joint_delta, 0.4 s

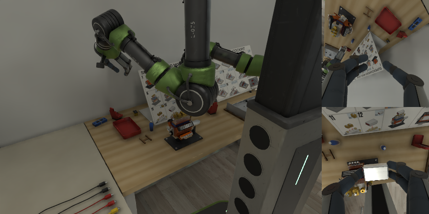R joints -36 -2 106 29 -84 123, 375 50 966, 2 -8 -100, 9 -99 8, 46, tips 0 -31 144, 12 32 146, -12 32 146. L joints 36 -11 138 22 -84 -158, 415 325 1130, 31 -43 -85, 76 64 -5, 30, tips 0 24 145, 12 -23 147, -12 -24 147. Torso joints 783. Base. Camera -402 515 1421, 79 -35 -50, -42 -91 -3

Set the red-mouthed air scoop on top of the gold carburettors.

R363475535489568612485t500528491i500475493m500475493 L662507498612568448501t500499500i500500500m500500500
